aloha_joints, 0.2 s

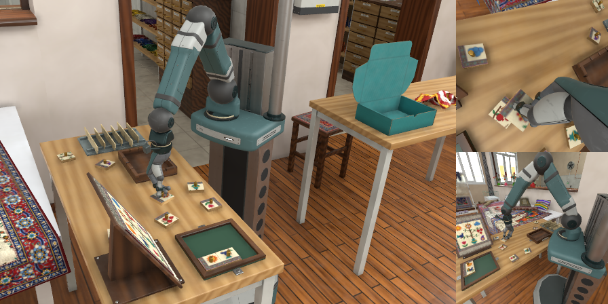R joints -10 27 115 38 106, 508 110 89, 6 60 -80, -8 -79 -60, 0, tips 45 48 119, 20 43 118, 5 41 112. Torso joints 630. Base. Camera 1399 936 864, -74 -49 -46, -58 82 5
[-0.179, 0.469, 2.003, 0.671, 1.854, 0.00, 0.045, 0.048, 0.119, 0.020, 0.043, 0.118, 0.005, 0.041, 0.112, 0.630, 0.000, 0.000, 0.000]

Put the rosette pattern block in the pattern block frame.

[-0.291, 0.523, 1.897, 0.723, 2.027, 0.00, 0.042, 0.049, 0.119, 0.020, 0.043, 0.118, 0.005, 0.041, 0.112, 0.630, 0.000, 0.000, 0.000]
